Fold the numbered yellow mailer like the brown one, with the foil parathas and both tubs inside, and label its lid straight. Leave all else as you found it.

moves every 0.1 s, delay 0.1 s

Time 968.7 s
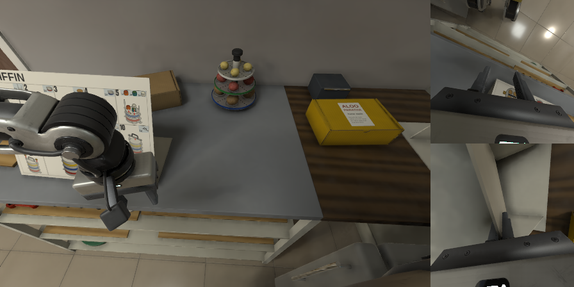C550 R690577332550586498414550504003e626524271 L465593289500600500402500482050e396522275 E490550

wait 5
R500493500
R500486500
R498473503
R495464505
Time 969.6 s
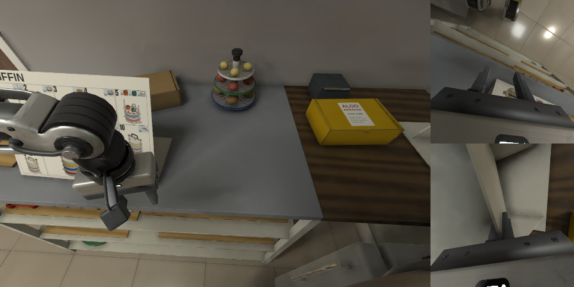C550 R690575332550587497413550503003e626523270 L465593288500600500402500482050e396522275 E490550

R495473504
hold
hold
hold
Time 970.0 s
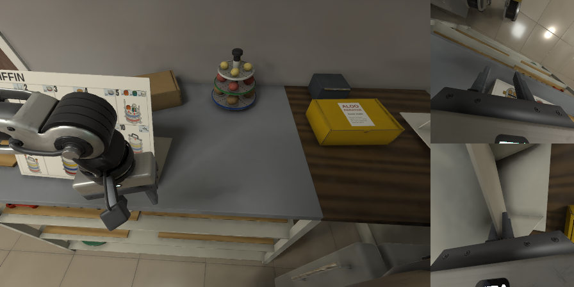C550 R689565333550587498414550503003e626521271 L465593289500600500402500482050e396522275 E490550

R486479505500502499500
R471461510500505498500
R462461514501506498500
R461474513500506499500
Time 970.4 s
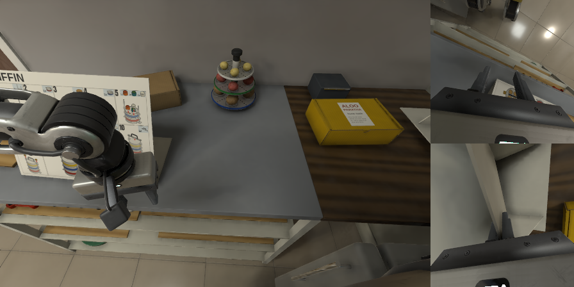C550 R683558335550586495414550506003e625519272 L465593289500600500402500482050e396522275 E490550

R459486513500505500500e495491507
R455493515500505499500e494492507
R452496515500504499500e494494510
R450497515500504499500e492493513
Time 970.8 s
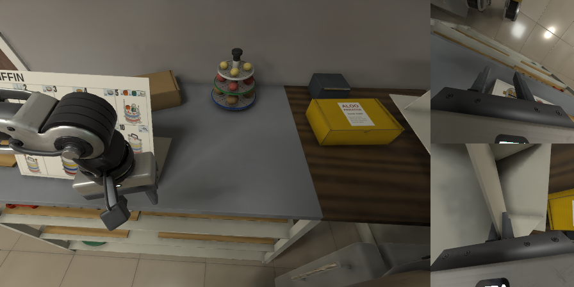C550 R665551341550586491415551515003e623516276 L465593289500600500402500482050e396522275 E490550

R450497513500505499500e490492515
R449497511500505499500e489493515
R448497509500504500500e489494515
R448497509500503500500e488494515
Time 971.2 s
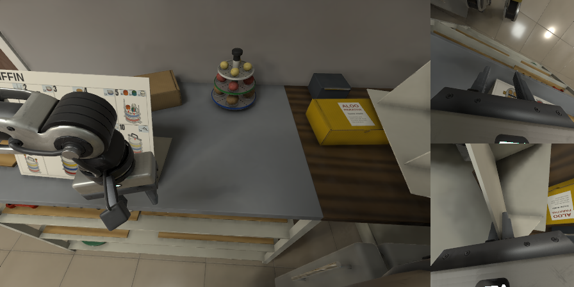C550 R644551346549586488417551522003e619513282 L465593288500600500402500482050e396522275 E490550

R448497508500504501500e486493516
R448497506500504501500e485493517
R450496504500504500500e485494515
R453496501500505500500e485491513
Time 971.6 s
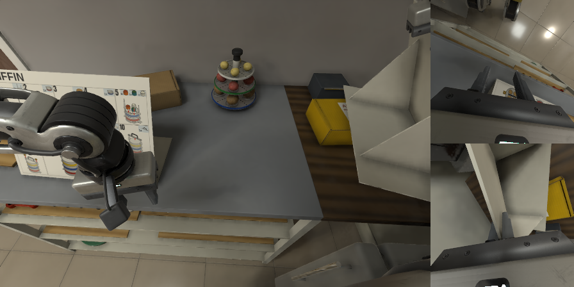C550 R621550350546588485417548528003e613510288 L465593289500600500402500482050e396522275 E490550

R452495495501509502500e486485509
R450494488502513504500e488483505
R450493483502515504500e490484502
R453493480502516504500e493486500
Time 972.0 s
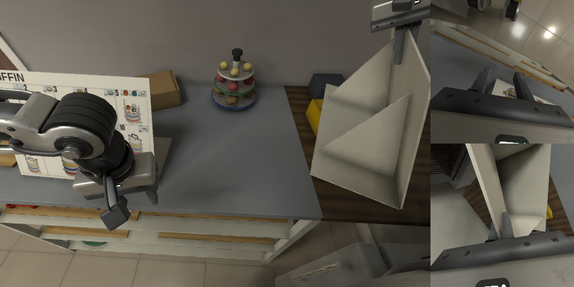C550 R600549348540590481420544540003e608505292 L465593289500600500402500482050e396522275 E490550

R460494480503516504500e498491497
R467497480503516504500e502497496
R474499479502517503500e504499495
R479500478502517502500e507500493
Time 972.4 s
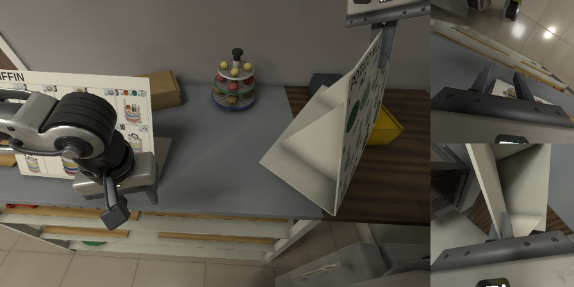C550 R583548339529593476430537561003e606502292 L465593289500600500402500482050e396522275 E490550

R481501477502517501500e508501492
R482502478502517502500e508502492
R483502480502517502500e508502492
R483502484502517502500e506501494
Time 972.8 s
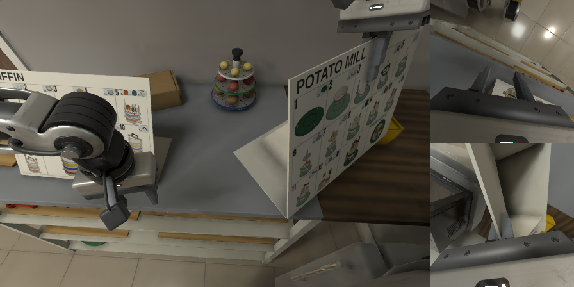C550 R574549330519594473448533579003e610502289 L465593289500600500402500482050e396522275 E490550

R484502489501517502500e503500497
R485503493500517501500e501500499
R487503495499516500500e499500501
R488504495498516500500e499500501
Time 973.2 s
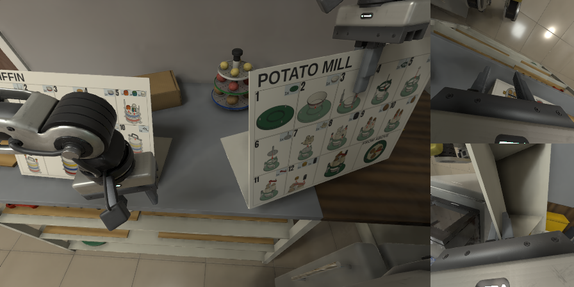C550 R567551324510595472470530591003e611503287 L465593289500600500402500482050e396522275 E490550

R487506497497517500500e498501503
R487509500497517500500e497501504
R487511504497516500500
R487512506497516500500
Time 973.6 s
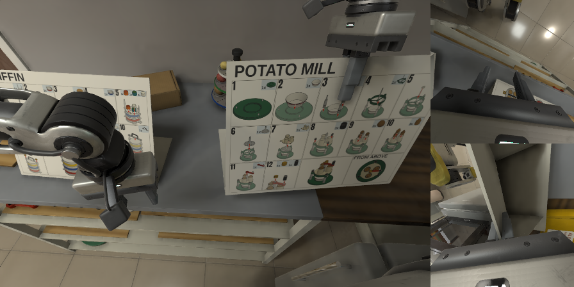C550 R562555323502594467495533594003e610503289 L465593289500600500402500482050e396522275 E490550

R488513510497517500500
R489513513498516500500
R491511513498513500500
R494508510498509500500
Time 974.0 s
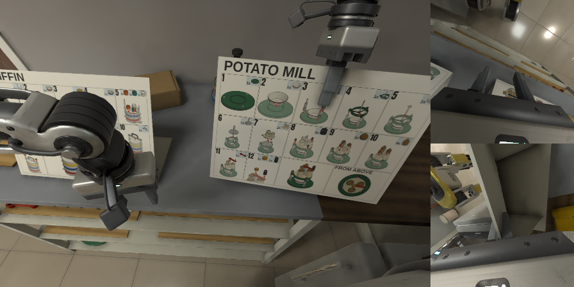C550 R556561327493593464519537591003e607505293 L465593289500600500402500482050e396522275 E490550

R496503505499505500500
R499500501
hold
hold
